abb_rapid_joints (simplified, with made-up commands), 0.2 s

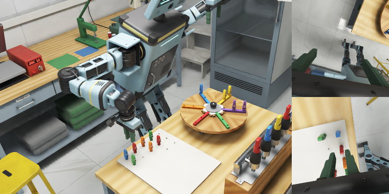R joints 104 105 -88 117 -90 85 -73, 291 -545 107, -1 0 -100, -100 9 1, 24. L joints 144 57 -71 123 136 -115 80, 276 256 400, 0 0 -100, 0 -100 0, 110. Torso joints 457. Base. Camera 1044 -1263 1023, -55 62 -56, 78 61 -8
T_ROB_R: MoveAbsJ [103.7,105.2,-88.4,117.3,-90.3,85.5,-72.8], v10, fine, tool0;
T_ROB_R: g_MoveTo 23.5;
T_ROB_L: MoveAbsJ [144.2,57.5,-71.0,123.4,135.5,-115.4,80.2], v10, fine, tool0;
T_ROB_L: g_MoveTo 110.0;
Set_torso [456.9];
Set_base [0.0,0.0,0.0];

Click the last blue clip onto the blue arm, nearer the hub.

T_ROB_R: MoveAbsJ [104.7,106.3,-91.6,112.4,-91.2,83.3,-77.5], v200, fine, tool0;
T_ROB_L: MoveAbsJ [144.2,57.5,-71.0,123.4,135.5,-115.4,80.1], v10, fine, tool0;
Set_base [0.0,-0.1,0.0];
